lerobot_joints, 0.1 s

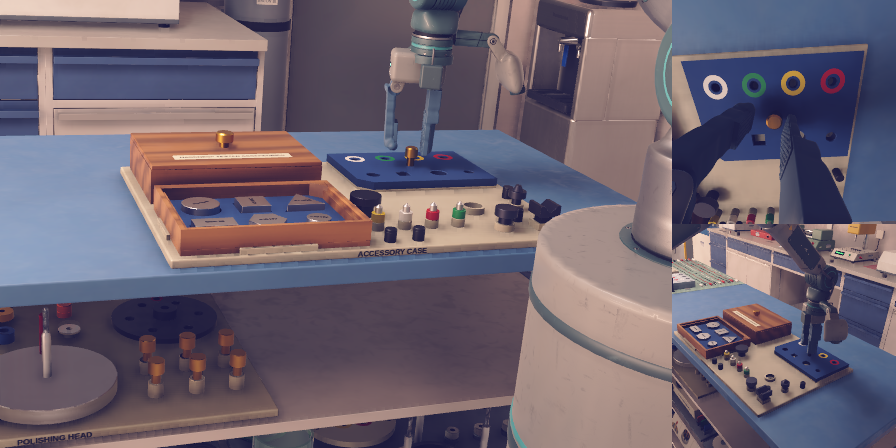R joints -23 53 78 0 49 -160, 638 260 62, 0 0 -100, 6 -100 0, 37. Torso joints 236. Base. Camera -906 343 455, 94 2 -33, 5 -100 8
{"j1.pos": -23.1, "j2.pos": 52.7, "j3.pos": 77.9, "j4.pos": 0.1, "j5.pos": 49.0, "j6.pos": -160.1, "grip.pos": 41, "t1.pos": 236.3, "forward.pos": 0.0, "left.pos": 0.0, "turn_left.pos": 0.0}

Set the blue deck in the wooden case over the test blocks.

{"j1.pos": -23.1, "j2.pos": 53.7, "j3.pos": 78.0, "j4.pos": 0.1, "j5.pos": 47.8, "j6.pos": -160.1, "grip.pos": 41, "t1.pos": 236.3, "forward.pos": 0.0, "left.pos": 0.1, "turn_left.pos": 0.0}
